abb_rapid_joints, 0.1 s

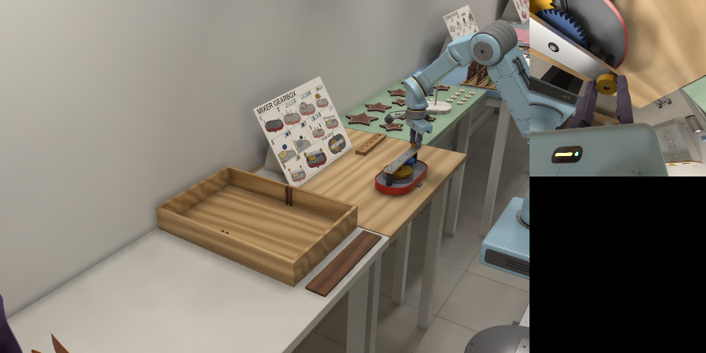R joints -15 29 -32 109 5 56 85, 522 -69 956, 0 0 -100, 80 -61 0, 29. Torso joints 488. Base. Camera -121 1568 1702, 56 -70 -46, -79 -61 -4
MoveAbsJ [-15.3,28.7,-31.8,109.1,5.2,55.7,85.5], vmax, fine, tool0;
g_MoveTo 28.7;
Set_torso [487.9];
Set_base [0.0,0.0,0.0];

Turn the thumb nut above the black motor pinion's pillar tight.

MoveAbsJ [-19.6,29.8,-38.6,110.0,9.3,56.7,107.8], vmax, fine, tool0;
g_MoveTo 19.8;
Set_base [0.0,0.2,0.0];
